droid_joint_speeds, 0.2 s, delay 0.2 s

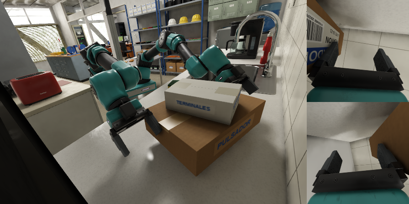R joints -3 64 41 -14 26 -5, 979 -242 98, 77 16 -62, -17 98 4, 91. L joints -8 65 52 -64 21 54, 986 169 99, 80 1 -60, -4 100 -4, 91. Camera 1246 -316 346, -81 37 -46, 47 87 -13

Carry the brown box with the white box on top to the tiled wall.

[-0.20, 0.13, -0.12, -0.15, 0.09, 0.19, 0.00, 0.21, -0.18, 0.23, -0.23, -0.09, 0.16, 0.00]
